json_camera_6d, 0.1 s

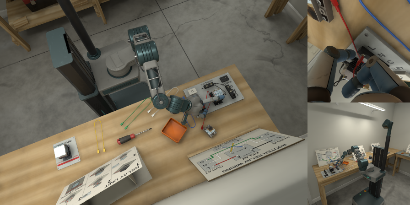R 277 24 1148, 69 6 72, -26 -91 32, 26, tips 0 -23 158, -23 0 98, 0 22 157, -126 0 136. Base. Camera 1996, -7 -38 -92
{"arm": {"position": [0.277, 0.024, 1.148], "rotation": [-0.678, 0.407, 0.612, -0.256, -0.911, 0.323], "gripper": 0.026, "thumb": [0.000, -0.023, 0.158], "index": [-0.023, 0.000, 0.098], "middle": [0.000, 0.022, 0.157], "ring": [-0.126, 0.000, 0.136]}, "base": [0.000, 0.000, 0.000]}

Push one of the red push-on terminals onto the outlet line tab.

{"arm": {"position": [0.275, 0.023, 1.145], "rotation": [-0.682, 0.314, 0.660, -0.082, -0.930, 0.358], "gripper": 0.026, "thumb": [0.000, -0.022, 0.158], "index": [-0.023, 0.000, 0.098], "middle": [0.000, 0.023, 0.157], "ring": [-0.126, 0.000, 0.136]}, "base": [0.000, 0.000, -0.001]}
